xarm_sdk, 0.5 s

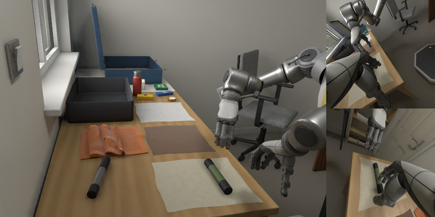R 533 -78 102, 1 0 -100, 59 81 0, 49, tips 13 18 134, 25 84 136, 6 83 135, -11 84 131. L 512 163 110, 0 0 -100, 2 100 0, 104, tips 9 10 133, 25 -112 135, 6 -113 135, -11 -113 131. Base. Camera 990 695 551, -24 -90 -36, -97 24 5
right.set_servo_cartesian([532.7, -78.0, 102.1, 179.9, 0.5, 143.9])
right.set_gripper_position(404)
right.move_thumb(13.2, 18.1, 134.3)
right.move_index(24.9, 83.5, 135.6)
right.move_middle(6.0, 83.5, 135.3)
right.move_ring(-11.0, 84.0, 131.3)
left.set_servo_cartesian([511.8, 162.6, 110.0, 179.9, 0.2, 179.1])
left.set_gripper_position(850)
left.move_thumb(8.8, 9.9, 133.1)
left.move_index(24.9, -112.5, 134.8)
left.move_middle(6.5, -112.5, 135.3)
left.move_ring(-11.4, -113.3, 131.3)
base.move(0.0, 0.0, 0.0)

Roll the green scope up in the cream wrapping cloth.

right.set_servo_cartesian([517.4, -103.4, 102.2, 179.7, 0.0, 163.4])
right.move_thumb(13.3, 17.8, 134.3)
right.move_ring(-11.0, 84.1, 131.3)
left.set_servo_cartesian([512.2, 148.0, 106.1, 180.0, 0.3, 179.0])
